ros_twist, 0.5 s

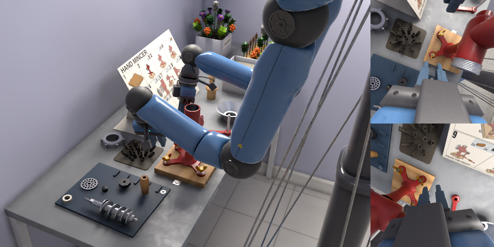R 473 -158 115, 4 26 -96, 54 -82 -20, 20. L 463 34 143, 0 -45 -89, -98 -19 10, 20. Base. Camera -40 945 901, 34 -76 -55, -91 -42 1

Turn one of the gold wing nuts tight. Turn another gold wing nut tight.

right_twist: {linear: {x: -0.016, y: 0.092, z: -0.056}, angular: {x: 0.06, y: 0.63, z: 0.57}}
right_gripper: {position: 0.020}
left_twist: {linear: {x: -0.083, y: 0.037, z: 0.019}, angular: {x: -0.06, y: 0.24, z: 1.19}}
left_gripper: {position: 0.020}
cmd_vel: {linear: {x: 0.000, y: 0.000}, angular: {z: 0.000}}
